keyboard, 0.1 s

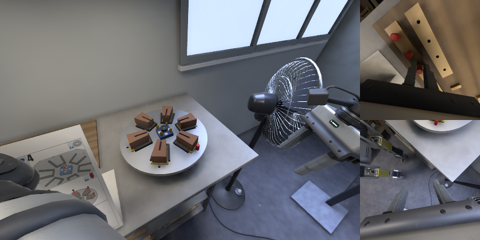R 274 275 186, -34 94 4, 12 0 99, 60. L -582 426 170, 0 100 0, 29 0 96, 18. Base. Head 28 41. Camera 1352, 0 65 76, 100 0 0

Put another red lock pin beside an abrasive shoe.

L> x18
